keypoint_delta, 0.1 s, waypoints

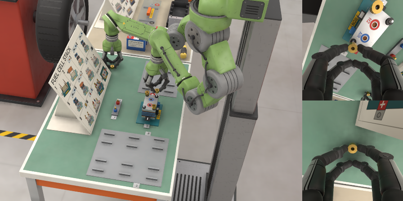R -132 1282 1668, -1 100 -1, -99 -1 -10, 15, tips 18 -15 147, 18 16 147, -18 6 144, -18 -7 144. L 78 1187 1388, 0 100 0, -93 0 -36, 14, tips 18 15 146, 18 -15 146, -18 -6 143, -18 6 143. Base. Camera 1296, 3 67 74, 100 -5 0

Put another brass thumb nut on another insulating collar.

R499500500488500498516501501t500508497i500488496m500498499r500501500 L501513497513500505487500496t500487495i500520492m500508496r500491496 B500500500
